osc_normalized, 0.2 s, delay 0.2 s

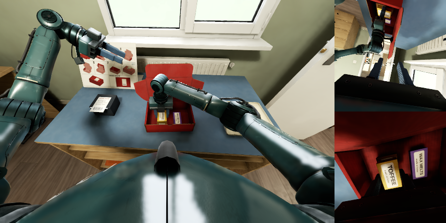R 485 29 50, 0 0 -100, 3 -100 0, 49. L 559 185 332, 2 -87 -50, 100 3 -1, 40. Base. Head 0 50. Camera 106 0 532, 64 0 -77, 0 -100 0

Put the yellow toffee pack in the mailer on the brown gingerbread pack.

[-0.001, -0.002, -0.001, 0.000, 0.000, 0.000, -0.15, 0.000, 0.000, 0.000, 0.000, 0.000, 0.000, 0.28, 0.000, 0.000, 0.000, 0.000, 0.000]
